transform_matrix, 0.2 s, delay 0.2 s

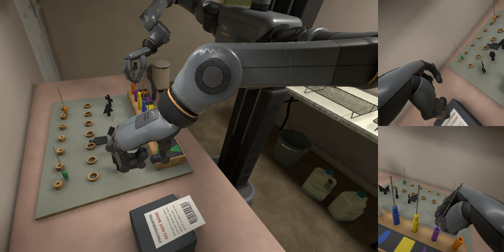R 468 -136 971, 16 41 -90, 99 -3 16, 0, tips 17 39 122, 24 52 123, 6 57 125, -14 43 56. L 570 351 1024, 0 0 -100, -96 28 0, 20, tips 17 -21 108, 26 -72 109, 6 -44 74, -13 -40 66. Base. Camera 620 606 1315, -40 -69 -60, -90 43 10
right matrix: -0.037 0.986 0.162 0.468 0.910 -0.033 0.414 -0.136 0.413 0.163 -0.896 0.971; gripper: 0.000; thumb: 0.017 0.039 0.122; index: 0.024 0.052 0.123; middle: 0.006 0.057 0.125; ring: -0.014 0.043 0.056
left matrix: -0.284 -0.959 0.004 0.570 -0.959 0.284 0.000 0.351 -0.001 -0.003 -1.000 1.024; gripper: 0.020; thumb: 0.017 -0.021 0.108; index: 0.026 -0.072 0.109; middle: 0.006 -0.044 0.074; ring: -0.013 -0.040 0.066
base: 0.000 0.000 0.000

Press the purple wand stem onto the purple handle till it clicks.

right matrix: -0.044 0.987 0.154 0.467 0.913 -0.023 0.407 -0.138 0.406 0.159 -0.900 0.964; thumb: 0.018 0.061 0.112; index: 0.023 0.043 0.120; middle: 0.006 0.040 0.115; ring: -0.014 0.043 0.055
left matrix: -0.284 -0.959 0.003 0.571 -0.959 0.284 0.001 0.352 -0.002 -0.003 -1.000 1.023; thumb: 0.017 -0.021 0.109; index: 0.026 -0.072 0.108; middle: 0.006 -0.044 0.075; ring: -0.013 -0.040 0.067
